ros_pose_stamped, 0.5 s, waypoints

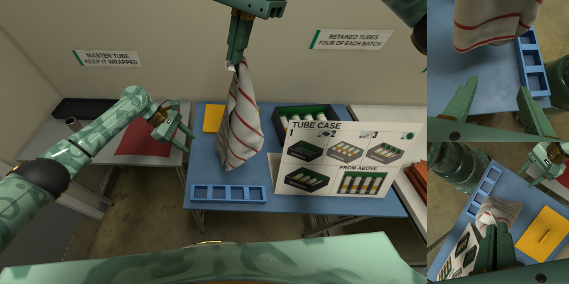R 422 -72 505, -10 13 -99, 79 62 0, 2. L 467 53 174, -25 -63 -74, -93 37 1, 52. Base. Camera 102 -6 678, 58 -5 -81, -8 -100 0
right_pose: {position: {x: 0.4219, y: -0.0720, z: 0.5048}, orientation: {x: -0.435, y: -0.897, z: -0.038, w: 0.076}}
right_gripper: {position: 0.0020}
left_pose: {position: {x: 0.4665, y: 0.0532, z: 0.1736}, orientation: {x: 0.526, y: -0.770, z: 0.201, w: 0.301}}
left_gripper: {position: 0.0524}
base: {forward: 0.0000, left: 0.0000, turn_left: 0.000}

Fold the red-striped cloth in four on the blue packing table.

right_pose: {position: {x: 0.4112, y: -0.0579, z: 0.5011}, orientation: {x: -0.311, y: -0.949, z: -0.022, w: 0.053}}
right_gripper: {position: 0.0000}
left_pose: {position: {x: 0.4666, y: 0.0530, z: 0.1742}, orientation: {x: 0.526, y: -0.770, z: 0.201, w: 0.301}}
